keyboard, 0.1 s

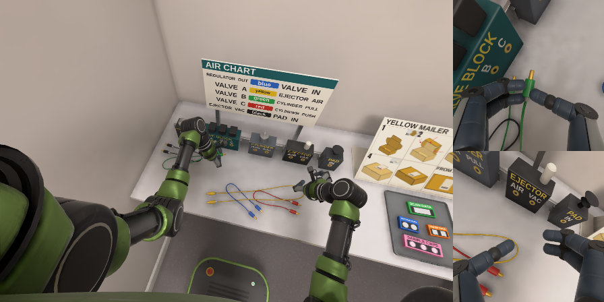R 336 787 368, 17 72 68, 90 -40 20, 40, tips 0 -29 130, 12 28 131, -12 28 131. L -33 843 515, 34 88 34, 25 26 -93, 5, tips 0 10 127, 12 -12 131, -12 -13 131. Base. Camera 903, 0 84 54, 100 0 0

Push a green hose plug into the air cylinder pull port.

R> x1 L> d8 r19 s5 i3 q2 l1 x5
